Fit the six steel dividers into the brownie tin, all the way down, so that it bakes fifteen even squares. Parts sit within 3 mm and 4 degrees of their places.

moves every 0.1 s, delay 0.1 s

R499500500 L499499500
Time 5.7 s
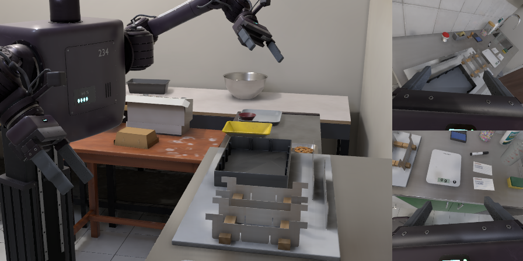C517 R452590460564573477493475403110e334544488 L549563639534550420425462445110e452557701

B499503505
B498510516
B496520532
B494529546
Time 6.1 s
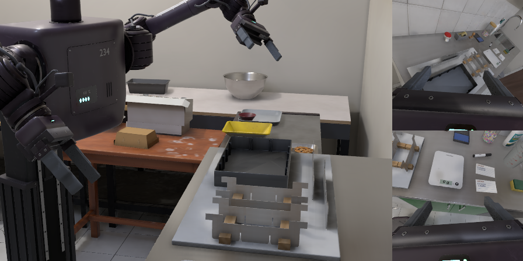C517 R456591463565573479496476403110e337544488 L547563644537550422427463442110e451557703

B492536557
B490541564
B489543568
B489542568
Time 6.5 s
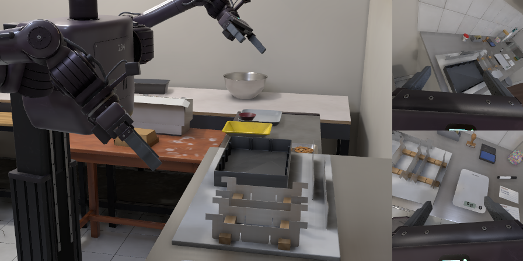C517 R485590491567573491514476404110e359544492 L541563686550550429439462430110e436556723

R497499499 B490539563
B492534555
B494527543
B496518529
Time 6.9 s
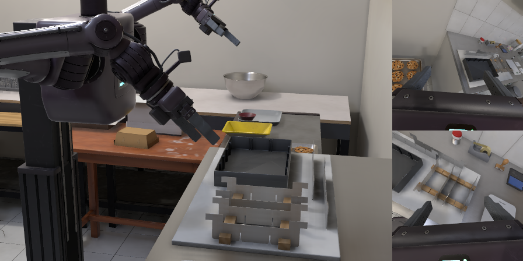C517 R506590523568573503531475408110e384544501 L526563726562550440453462420110e415557743

B498508513
hold
hold
hold
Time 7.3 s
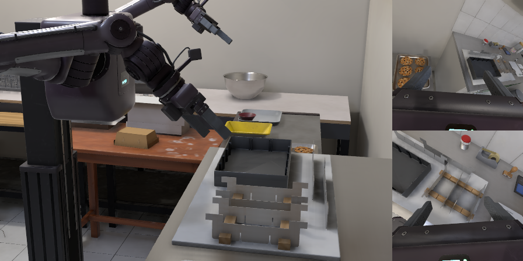C517 R510590529568573506535475409110e391544505 L522563732565550442456462419110e408557747

hold
hold
hold
hold
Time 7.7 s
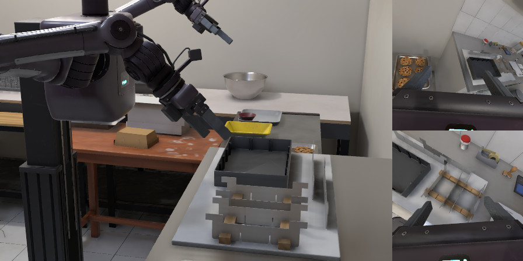C517 R510590529568573506535475410110e391544505 L522563732565550442456462419110e409557747

hold
R503501503500500500460
R509503509500499500460
R519506518500496501460
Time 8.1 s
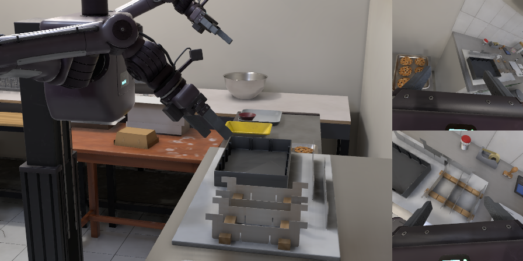C517 R511590530568573506535475410110e392544504 L522563732565550442456462419110e409557747

R527508526501492502460
R533511532501488503460
R535512535501485504460
R535511536501484505460
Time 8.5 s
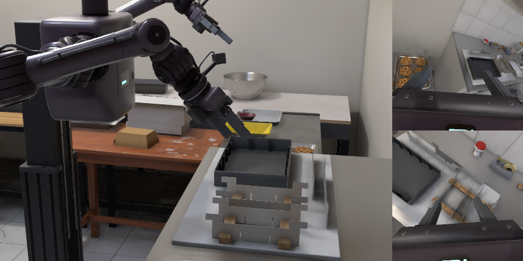C517 R524595542563576517549478416062e413553496 L522563732565550442456462418110e409557747

R535511537501484504461
R534511538501484504500e562523511
R533511538501484504500e557509515
R534510537501484504500e554498518
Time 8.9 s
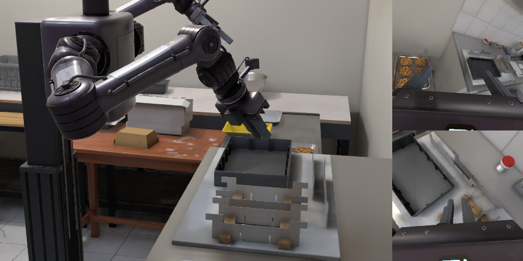C517 R540600559551579533570484430015e443567497 L522563732565550442456462418110e408556747

R534511536502484504500e551492521
R534511535502484504500e548487524
R534511534501484504500e549486530
R533511534501484504500e549487536
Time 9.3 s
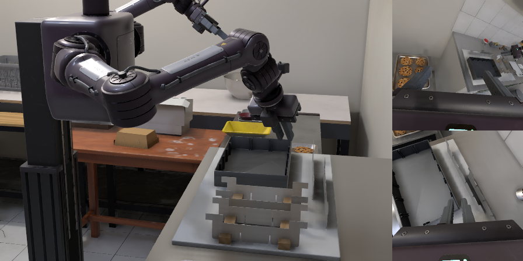C517 R556605575535582545586491450015e466565506 L522563732565550442456462418110e408557747

R532512534502484504500e546485541
R530514531502485503500
R527517527501487503500e538488550
R521523521501490502500e528491547
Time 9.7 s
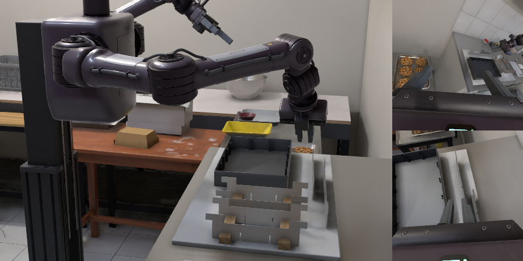C517 R571612590517583554596498472015e486559525 L522563732565550442456462418110e408557747

R516525514501494501500e520499540 Le501500501
R508523506500497501500
R502516501
R499507499
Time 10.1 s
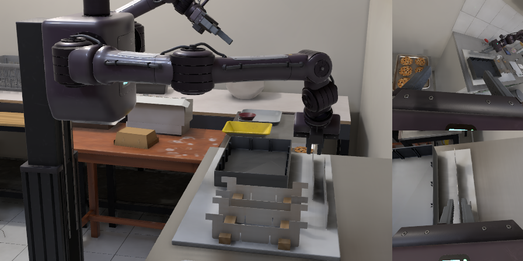C517 R577622596510583555598501481015e496557541 L522563732565550442456462418110e408557747

hold
hold
hold
hold
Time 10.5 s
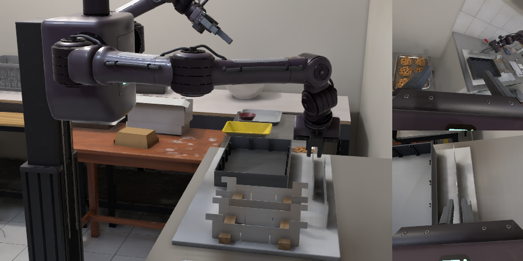C517 R577623596511583555598500481015e496558541 L522563732565550442456462419110e408557747

hold
R497499498
R496498498
hold
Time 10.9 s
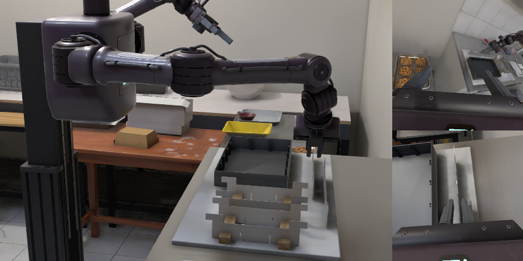C517 R577623596511583555598500481015e496558541 L522563732565550442456462419110e408557747

hold
hold
R499505501
R500512501
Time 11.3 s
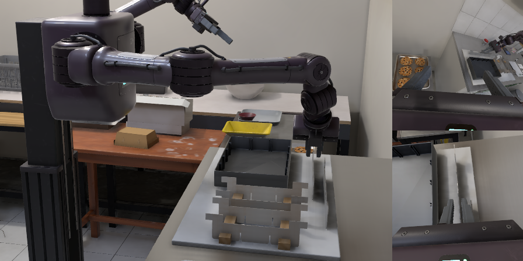C517 R577623596511583555598500481015e495558541 L522563732565550442456462419110e408557747

R500518500
R499521499500500499484
R498519499
R498514499
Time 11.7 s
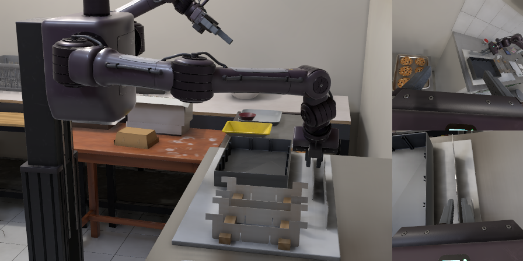C517 R577632596511583555598500481015e496562542 L522563732565550442456462419110e408557747

R498507500
hold
hold
R499499499
hold
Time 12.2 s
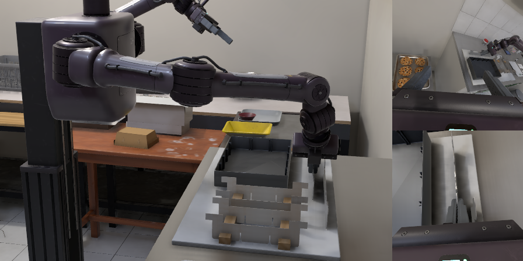C517 R577635596511583555598500481001e496564542 L522563732565550442456462419110e408557747

hold
R498493499
R498485499
R497474500
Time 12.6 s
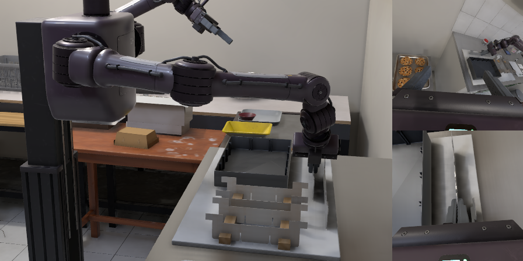C517 R577635596511583555598500481001e496563542 L522563732565550442456462419110e408557747

R494466501
R485465505
R473470510
R462481513
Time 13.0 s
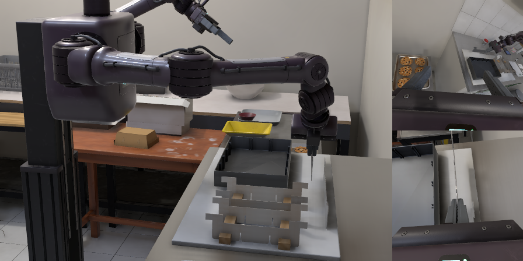C517 R574621597511583555598499481001e494558537 L522563732564550442456462419110e408557747

R456491517499500501500
R452497519
R451498520
R452500519500500500500
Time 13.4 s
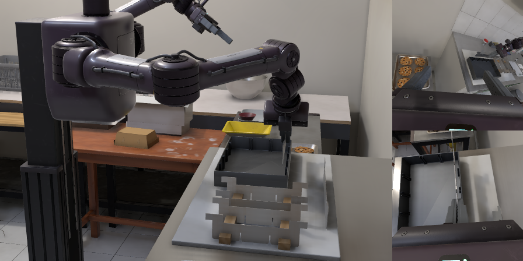C517 R556616605511584554598500480001e487560525 L522563732565550442456462419110e408557747

R455501518
R462504515500499501500
R471508511499499501500
R484510506
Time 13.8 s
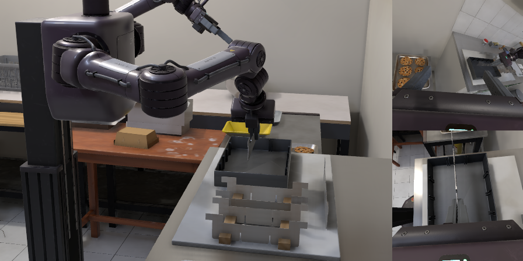C517 R537617613511584553598500480001e482564519 L522563732565550442456462419110e408557747

R494510502
R498506500
hold
hold
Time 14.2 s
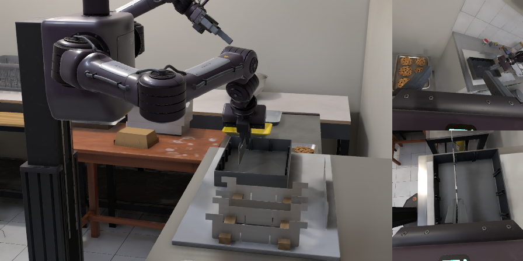C517 R533621615511584553598500480001e481566519 L522563732564550442456462419110e408557747

hold
R499500498
R499502498
R499504498
R499505499
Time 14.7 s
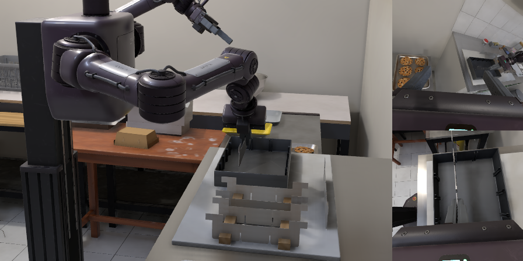C517 R533622615510584553598500481001e481567519 L522563732565550442456462419110e408557747

R499504500
R499502502
R499501502
R499502501501501500500
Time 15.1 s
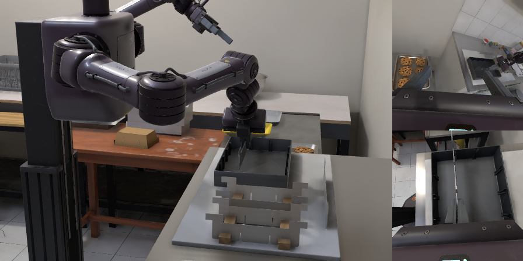C517 R533624615510584553598500481001e481568519 L522563732565550442456462419110e408557747

R499503499
R499503499502500499500
R499504498
R498504498
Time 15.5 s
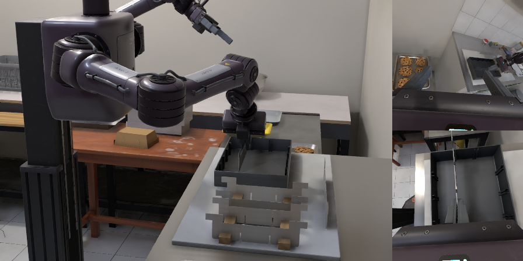C517 R533626615511583554598500480001e480569519 L522563732565550442456462419110e408557747

R498504499501500500500
R498504499
R499504498
R499505498
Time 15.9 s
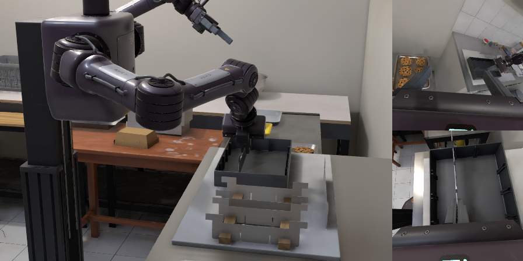C517 R533628615511583555598500480001e480570518 L522563732565550442456462419110e408557747

R499505499
R499505499
R499504500
R499504500
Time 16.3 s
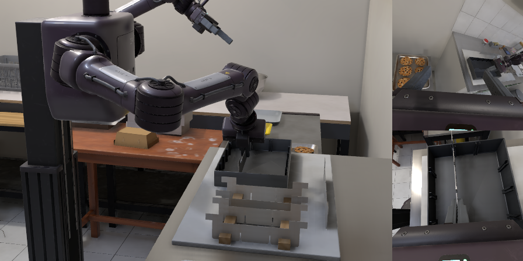C517 R533631615511583555598500480001e479571518 L522563732565550442456462419110e408557747

R499504499
R498505499
R498505499
R499504499
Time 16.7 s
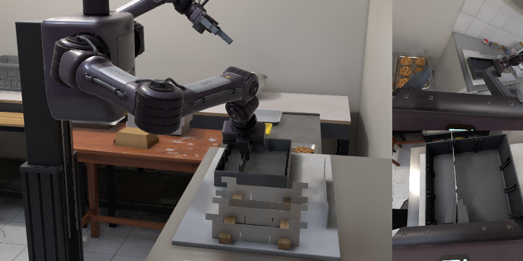C517 R533633615511583555598500480001e479572518 L522563732565550442456462419110e408557747

R499502499501500499521
R499500499
R499499499500500500500
hold
